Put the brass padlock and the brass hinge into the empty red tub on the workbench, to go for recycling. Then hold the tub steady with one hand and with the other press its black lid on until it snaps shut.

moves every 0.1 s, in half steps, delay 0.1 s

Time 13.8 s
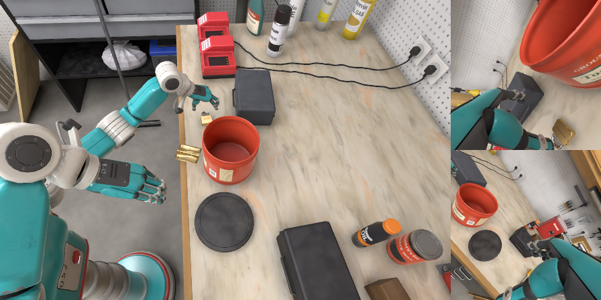C559 R472597285500600500599500514064t510492581i514569582m503570583r492570580l481569568e443592239 L492653376503598517401506486058t510502583i515434583m504434583r493473543l486474539e433644346

L495576539510488505500t500503499
L497564524505492503500
L497548508
L496526498i500500501m500500501
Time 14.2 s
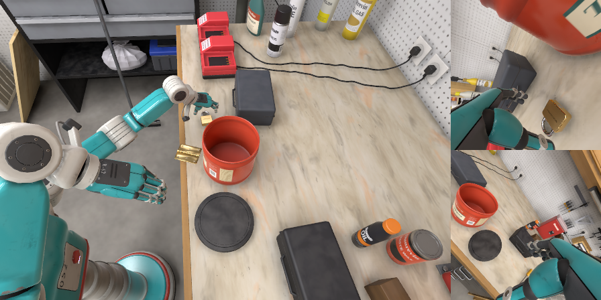C559 R472597285500600500599500514064t510492581i514569582m503570583r492570580l481569568e443592239 L491669386498597524403504478060t510503582i515434582m504434582r494473544l486474539e432649345

hold
hold
Li500501500
hold
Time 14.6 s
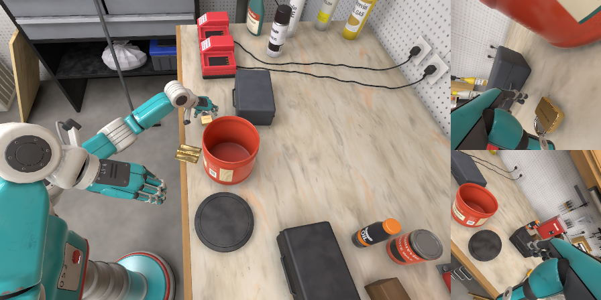C559 R472597285500600500599500513064t510492581i514569582m503570583r492570580l481569568e443592239 L491673386498597524403504478061t510504582i515434583m504434583r494473544l486474539e432650345

hold
hold
L496496493
hold
hold
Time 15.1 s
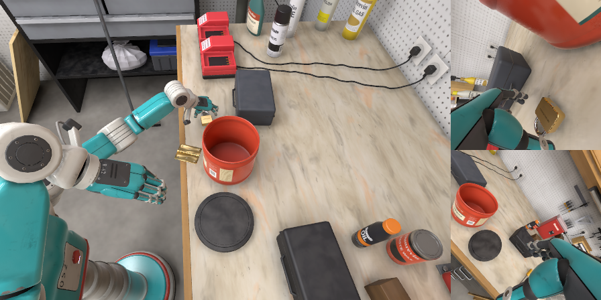C559 R472597285500600500599500513064t510492581i514569582m503570583r492570580l481569568e443592239 L491672386498597524403504478060t510504582i515434583m504434583r494473544l486474539e432650345

hold
L497516497
L499534498501498502500
L499536498
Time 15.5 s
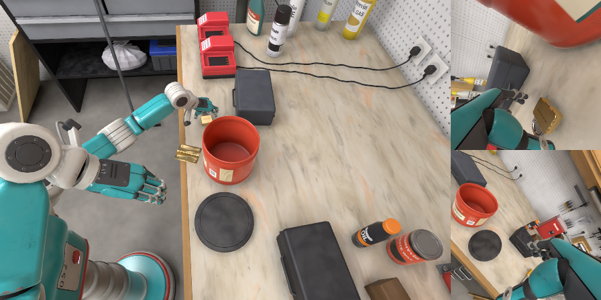C559 R472597285500600500599500513064t510492581i514569582m503570583r492570580l481569568e443592239 L492675386498597524403504477060t510504582i515434583m504434583r494473544l486474539e432651345

L500526497
L499520496
L496514495
L496508495
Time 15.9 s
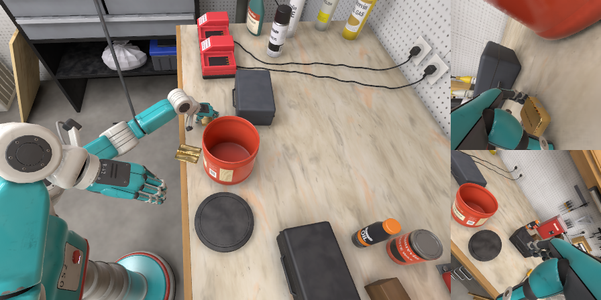C559 R472597285500600500599500514064t510492581i514569582m503570583r492570580l481569568e443592239 L492681386497597524403503477060t510504582i515434583m504434583r494473544l486474539e433653344

hold
hold
R499500498
Lt502494501i501505500m500504500
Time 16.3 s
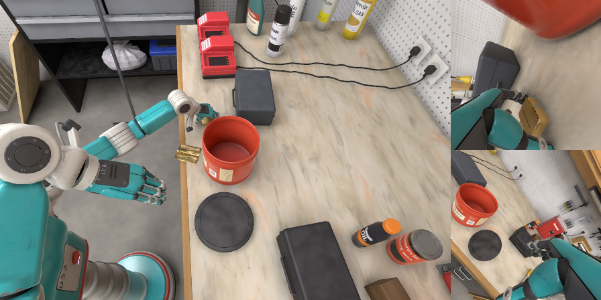C559 R472597285500600500599500513064t510492581i514569582m503570583r492570580l481569568e443592239 L492681386497597524403503477061t508504582i515434583m504434583r494473544l486474539e433653343

Lt502494500
Lm500504499
Li500506500m500504499
Lt501493501i500507501m500505500
